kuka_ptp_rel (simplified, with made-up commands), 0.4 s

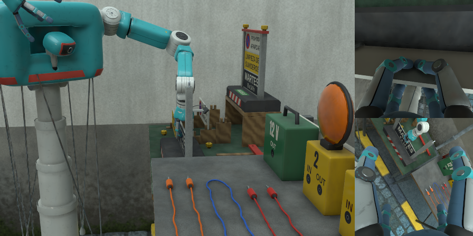R joints 60 66 -22 130 111 -67 91, 340 -118 1296, 13 78 -61, 98 -19 -3, 126, tips 0 -73 123, 72 0 123, 0 72 123, -72 0 123. L joints 41 64 -70 93 -108 73 50, 374 409 833, -15 9 -98, 97 20 -14, 7, tips 0 10 122, 10 0 122, 0 -10 122, -10 0 122. Torso joints 562. Base. Camera 1538 -579 1300, -75 61 -25, 64 77 0

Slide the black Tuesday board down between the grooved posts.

R: PTP_REL {A1 0.07, A2 -0.06, A3 -0.08, A4 -0.05, A5 -0.05, A6 -0.02, A7 0.03}
L: PTP_REL {A1 -0.18, A2 -0.30, A3 -0.12, A4 -0.60, A5 -0.12, A6 -0.34, A7 -0.29}
L: GRIP(14.3)
L: SET_thumb({thumb_x 0.0, thumb_y 16.3, thumb_z 7.5})
L: SET_index({index_x 22.0, index_y -1.0, index_z 12.6})
L: SET_middle({middle_x 2.0, middle_y -22.1, middle_z 11.6})
L: SET_ring({ring_x -22.2, ring_y -1.0, ring_z 11.5})
